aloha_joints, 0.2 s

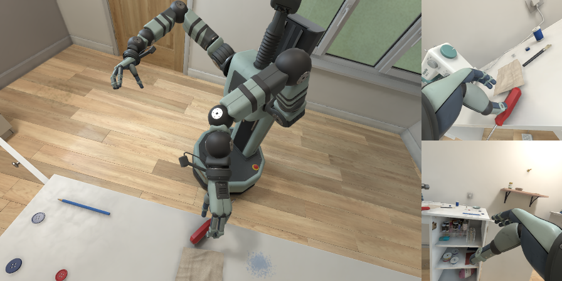R joints 144 60 27 105 -13 -19 -30, 549 -181 852, 11 79 -60, 88 20 43, 81, tips 13 -10 103, 18 89 104, 3 90 105, -11 90 102. L joints 149 2 4 97 52 -7 47, 576 380 829, 33 23 -91, -30 -89 -33, 44, tips 13 -11 105, 20 -67 105, 5 -67 105, -8 -34 55. Torso joints 431. Camera 716 444 1333, -46 -43 -78, -80 57 17
[2.603, 0.040, 0.078, 1.701, 0.905, -0.120, 0.817, 0.54, 0.013, -0.011, 0.105, 0.020, -0.067, 0.105, 0.005, -0.067, 0.105, -0.008, -0.034, 0.055, 2.510, 1.041, 0.463, 1.835, -0.222, -0.331, -0.515, 1.00, 0.013, -0.010, 0.103, 0.018, 0.089, 0.104, 0.003, 0.090, 0.105, -0.011, 0.090, 0.102, 0.431]

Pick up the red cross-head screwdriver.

[2.696, 0.135, 0.040, 1.801, 0.723, 0.018, 0.591, 0.54, 0.013, -0.010, 0.105, 0.020, -0.067, 0.105, 0.005, -0.067, 0.105, -0.008, -0.034, 0.055, 2.509, 1.040, 0.463, 1.834, -0.222, -0.331, -0.515, 1.00, 0.013, -0.010, 0.103, 0.018, 0.089, 0.104, 0.003, 0.090, 0.105, -0.011, 0.090, 0.102, 0.431]
